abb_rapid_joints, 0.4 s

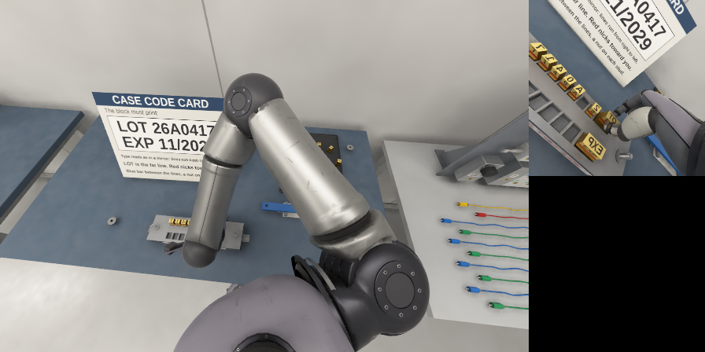R joints 112 -5 50 129 -113 -80 167, 325 28 56, 3 3 -100, 87 -49 1, 2, tips 13 29 105, 14 50 105, 6 38 53, -8 37 47. Torso joints 833. Base. Head -25 59. Camera 112 -28 640, 46 -21 -86, -42 -91 0
MoveAbsJ [112.2,-4.9,50.0,129.1,-113.0,-79.7,166.8], vmax, fine, tool0;
g_MoveTo 2.0;
Set_thumb [12.7,29.3,104.5];
Set_index [13.7,50.2,105.4];
Set_middle [5.6,37.6,53.1];
Set_ring [-8.2,36.5,46.6];
Set_torso [833.1];
Set_base [0.0,0.0,0.0];
Set_head [-24.6,59.4];

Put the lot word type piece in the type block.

MoveAbsJ [111.0,-6.7,49.8,125.7,-110.1,-79.7,163.3], vmax, fine, tool0;
g_MoveTo 0.0;
Set_thumb [13.7,39.1,101.7];
Set_index [14.3,41.1,102.3];
Set_middle [5.6,37.6,53.0];
Set_ring [-8.2,36.6,46.7];
Set_base [0.1,0.0,0.0];
